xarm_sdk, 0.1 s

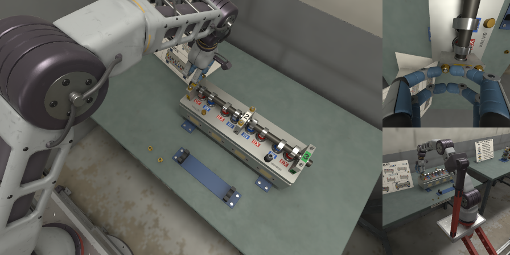R 928 49 1057, -1 20 -98, -100 -9 0, 12, tips 17 -15 130, 18 13 130, -18 7 130, -18 -8 129. Base. Camera 558 -249 1639, 32 28 -91, 65 -76 -1
arm.set_servo_cartesian([928.4, 49.0, 1057.4, -179.8, 11.3, -84.9])
arm.set_gripper_position(81)
arm.move_thumb(17.3, -14.7, 130.5)
arm.move_index(18.4, 13.3, 130.4)
arm.move_middle(-18.4, 7.3, 129.7)
arm.move_ring(-18.4, -7.5, 129.4)
base.move(0.0, 0.0, 0.0)

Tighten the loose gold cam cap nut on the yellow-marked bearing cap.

arm.set_servo_cartesian([928.5, 49.4, 1057.2, -179.8, 11.4, -84.7])
arm.set_gripper_position(196)
arm.move_thumb(17.3, -25.7, 132.5)
arm.move_index(18.4, 20.5, 130.5)
arm.move_middle(-18.4, 19.3, 130.7)
arm.move_ring(-18.4, -18.5, 130.4)
